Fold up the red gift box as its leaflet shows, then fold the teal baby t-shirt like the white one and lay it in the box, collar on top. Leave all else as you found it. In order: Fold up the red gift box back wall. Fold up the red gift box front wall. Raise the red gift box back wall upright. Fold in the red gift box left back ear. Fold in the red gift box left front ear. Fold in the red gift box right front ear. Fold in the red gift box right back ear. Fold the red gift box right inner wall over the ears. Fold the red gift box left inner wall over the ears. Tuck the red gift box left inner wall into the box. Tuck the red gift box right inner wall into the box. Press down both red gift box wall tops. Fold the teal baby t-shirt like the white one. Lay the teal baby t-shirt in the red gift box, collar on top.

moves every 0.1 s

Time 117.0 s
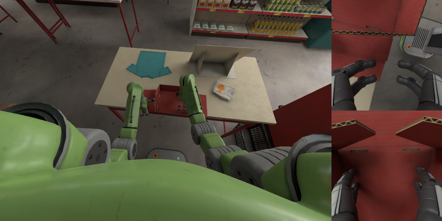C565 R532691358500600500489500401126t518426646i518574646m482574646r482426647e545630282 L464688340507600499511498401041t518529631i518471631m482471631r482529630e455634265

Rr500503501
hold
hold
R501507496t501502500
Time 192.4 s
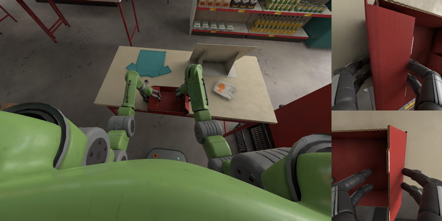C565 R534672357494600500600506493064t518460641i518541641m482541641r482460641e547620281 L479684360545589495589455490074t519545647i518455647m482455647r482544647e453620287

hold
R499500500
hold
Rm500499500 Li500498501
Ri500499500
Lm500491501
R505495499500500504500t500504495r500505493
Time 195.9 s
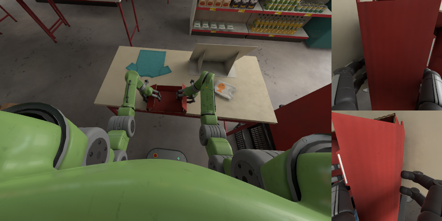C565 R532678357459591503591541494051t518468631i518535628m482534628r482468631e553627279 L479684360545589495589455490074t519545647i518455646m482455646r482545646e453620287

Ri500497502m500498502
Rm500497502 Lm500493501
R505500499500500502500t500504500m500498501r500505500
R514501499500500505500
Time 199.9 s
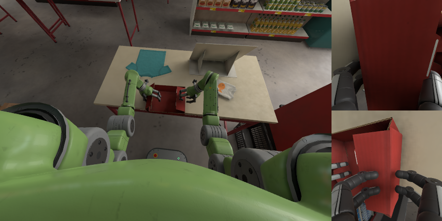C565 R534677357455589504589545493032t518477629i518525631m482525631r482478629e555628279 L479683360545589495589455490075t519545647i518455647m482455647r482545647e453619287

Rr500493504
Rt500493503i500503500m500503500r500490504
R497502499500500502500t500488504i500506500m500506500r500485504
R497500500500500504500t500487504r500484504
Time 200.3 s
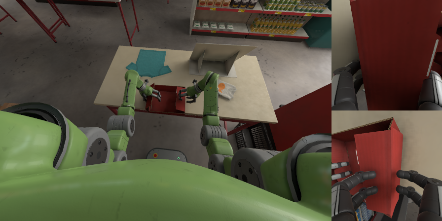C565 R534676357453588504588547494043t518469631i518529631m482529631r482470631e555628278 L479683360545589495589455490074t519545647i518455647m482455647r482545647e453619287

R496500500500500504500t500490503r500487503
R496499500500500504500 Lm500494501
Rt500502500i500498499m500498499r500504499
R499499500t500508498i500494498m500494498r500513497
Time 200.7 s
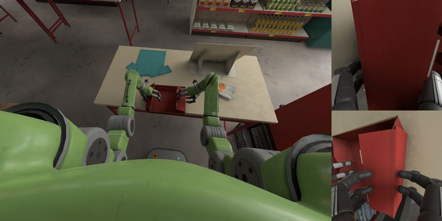C565 R533676357449586504586551494049t518464633i518530630m482530630r482463632e556631278 L479683360545589495589455490074t519545647i518455647m482455647r482545647e453619287

Rt500511498i500490497m500490497r500517496
Rt500507499r500511498 Lr500499500
Rt500502498i500495499m500496499r500503498 Lr500499499
Rt500504498i500493500m500494500r500503499
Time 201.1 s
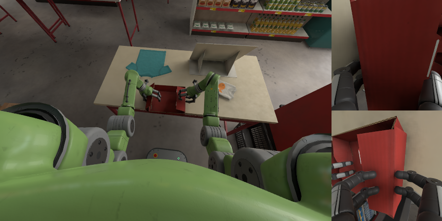C565 R533676357450586504586551493036t518472630i518524629m482524629r482476629e556631278 L479683360545589495589455490074t519545647i518455647m482455647r482544646e453619287

Rt500503499i500495501m500496501r500502500
Ri500497501m500497501r500500501 Lr500501500
Rt500499501m500499500 Li500499500
Rt500498501i500505501m500505501r500496502
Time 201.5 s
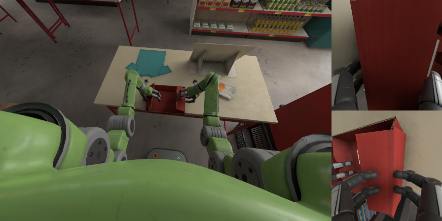C565 R533676357450586504586550493032t518475630i518523630m482522630r482477629e556631278 L479683360544589495589455490074t519545647i518455646m482455647r482545646e453619287

Rt500493502i500510501m500511501r500490502
Rt500492502i500511500r500489501
Rt500493502i500506500m500505500r500490501
Rt500495502i500501500
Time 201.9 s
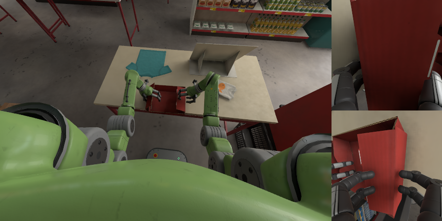C565 R532676357450586504586551494048t518468631i518532631m482532631r482466631e556631278 L479683360545589495589455490074t519545647i518455646m482455647r482545646e453618287

Rt500497501r500501500
Rt500498500r500503500
Li500499501r500500501
Rr500502500
Rt500501500
R501500500r500502500
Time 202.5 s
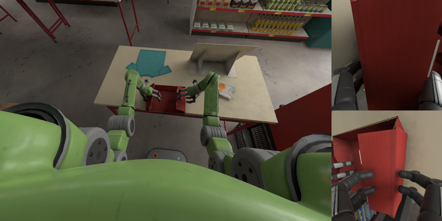C565 R532676357449586504586551494049t518467631i518531631m482532631r482468630e556631278 L479683360545589495589455490074t519545647i518455647m482455647r482545647e453619287

R503499500
R504499500t500502500
R504500499500500499500
R503500499
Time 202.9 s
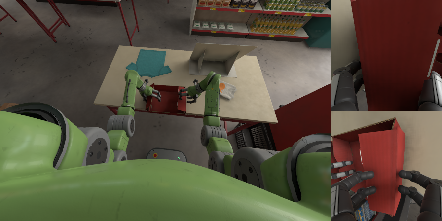C565 R534675356450587504586550494047t518468631i518531631m482532631r482470630e556631278 L479683360545589495589455490074t519545647i518455647m482455647r482545647e453619287

hold
Rt500501500 Lr500500499
R500501500 Lm500493500
hold
R500502500500500498500e499504501 Le499502500
R499504500500500494500r500499501
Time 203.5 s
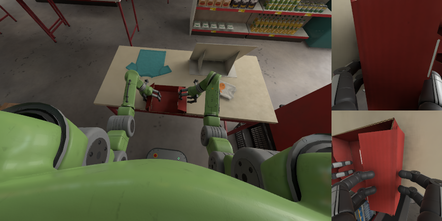C565 R534675356451587504587549494046t518469631i518531631m482532631r482470630e556631278 L479683360545589495589455490074t519545647i518455647m482455646r482545646e453618287

R498506501499500490500t500500501
R497506501499500489500
R496506500499500488500 Lm500494501
R496507500499500489500
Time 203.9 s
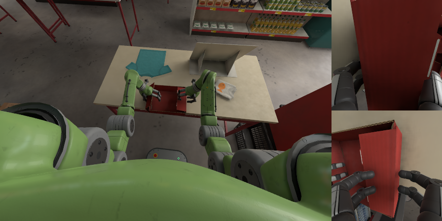C565 R534676357463593503593537493047t518469631i518531631m482532631r482469631e553630279 L479683360545589496589455490074t519545647i518455646m482455646r482545646e453618287

R496508500499500489500
R498508500499500490500 Lr500500501
R499508500499500490500
R500499500500500502500
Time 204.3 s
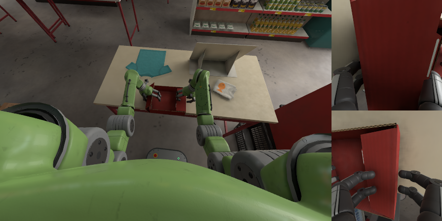C565 R533678357476597502597524493046t518470630i518531631m482532631r482470630e551630280 L479683360545589496589455490074t519545647i518455647m482455646r482546647e453618287

R500497500500500505500t500499502 Lr500499500
hold
hold
hold
hold
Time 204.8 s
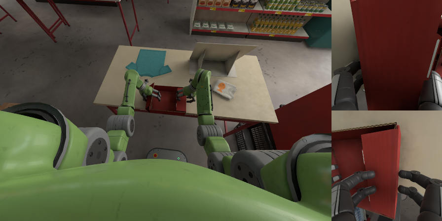C565 R533677357472596502596528493046t518470631i518531631m482531631r482469631e551630280 L479683360545589495589455490074t519545647i518455647m482455647r482545647e453618287

R499504499499501497500t500499501 L495499498499499495500t500504500i500494501m500489501r500504500
R499506498499501496500 L487491499499497493500i500493501m500488501r500505500
Rt500499501 L482482500499497490500i500493500m500488500
L482475501499499487500i500498499m500493499r500502500
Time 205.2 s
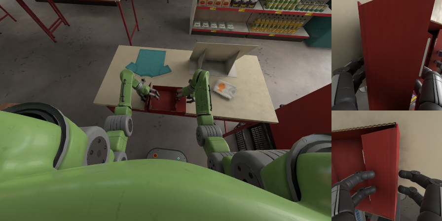C565 R533678356475597502596525492046t518469631i518531631m482531631r482469631e551630278 L475679359551586496586449494084t519549647i518449648m482445648r482549647e450616286

Rr500500499 L484473501499500486500i500501499m500504499
L488476500499500488500m500507500
L494485499499500492500i500502500m500507500
L498494499
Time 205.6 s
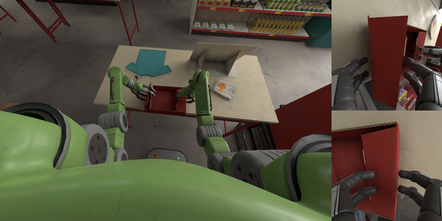C565 R533678356475597502596525492046t518469631i518531631m482531631r482469630e551630278 L471670360564576495576435494083t519549647i518450647m482449647r482549647e446612288

hold
hold
L504500500500500498500
L507500500500500495500
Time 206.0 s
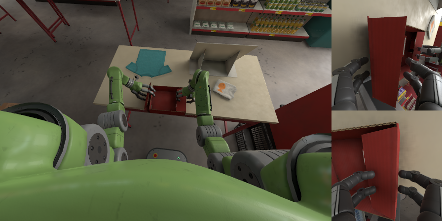C565 R533678356475597502596525492046t518469631i518531631m482531631r482469630e551630278 L471670360566575495575434495082t519549647i518451647m482451647r482549647e446612288

L509497499500500494500
L508495499500500494500
L508494498500500494500
L508495498500500494500
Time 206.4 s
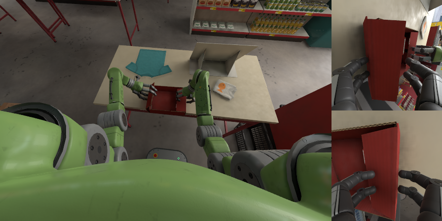C565 R533678356475597502596525492046t518469631i518531631m482531631r482469630e551630278 L474668360572569494569428495082t519549647i518451647m482451647r482549647e446612289

L508496498499500495500
L507497499499500496500
L505498499500500497500
Lm500502500
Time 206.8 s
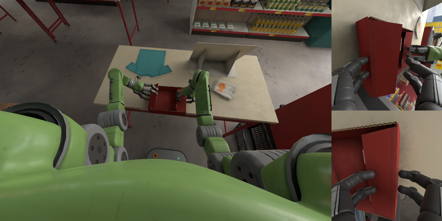C565 R533678356475597502596525492046t518469631i518531631m482531631r482469630e551630278 L477667360576565494565424495083t519549647i518450647m482450647r482549647e446612289

L501499499m500502499
hold
Lt500498500i500500499m500500499r500498500
L500500499t500493497i500499500m500499500r500492496
L499500499500500499500t500489491r500489491
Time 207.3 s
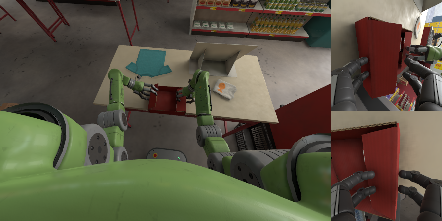C565 R533678356475597502596525492046t518469631i518531631m482531631r482469630e551630278 L477667360576565494564424495079t519544645i518449646m482450646r482544645e446612289

L498501499500500498500t500490491r500488487
L498502499t500493491i500501500r500490488
L499504499r500496493
L500505499r500497496
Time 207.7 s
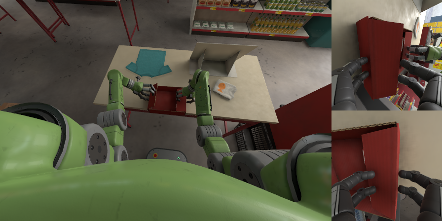C565 R533678356475597502596525492046t518469631i518531631m482531631r482469630e551630278 L476668360577563494563423495070t519535635i518449646m482449646r482532632e445613290

L500505499
L501505499
L502505499
L503505499500500501500
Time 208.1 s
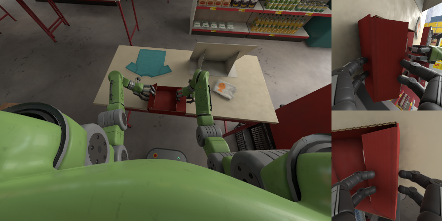C565 R533678356475597502596525492046t518469631i518531631m482531631r482469630e551630278 L476670360577563494563423495069t519535634i518449646m482449646r482531631e445613290

L503505499500500503500t500499503i500505500m500506500r500497499
L503506499500500505500t500499505i500511500m500511500r500494498
L503506499501500509500m500511500r500494498
L504506499501500513500t500497500i500509500m500509500r500494499
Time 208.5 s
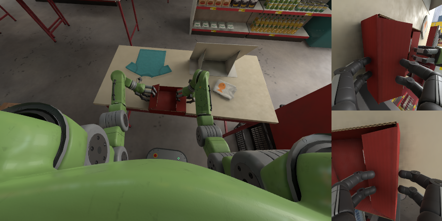C565 R533678356475597502596525492046t518469631i518531631m482531631r482469630e551630278 L477673360571571494570429495060t519535639i518458646m482458646r482526629e447614289

L504505498502500516500t500497497m500506500
L505505498502500518500i500504500r500497500
L505505499502500519500t500498497m500503500
L504505499501500520500i500502500e512502495
